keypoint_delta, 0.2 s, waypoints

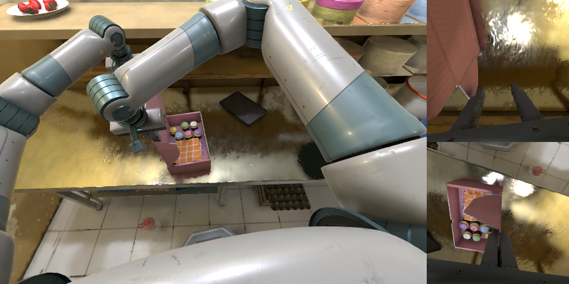R -200 443 331, -3 94 34, -98 3 -19, 3. L -313 437 598, -3 96 29, -98 3 -19, 57. Base. Head -12 54. Camera 661, 0 81 58, 100 0 0

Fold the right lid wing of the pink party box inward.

R500500500505500502496500500 L517502507500501500500501500 B500500500
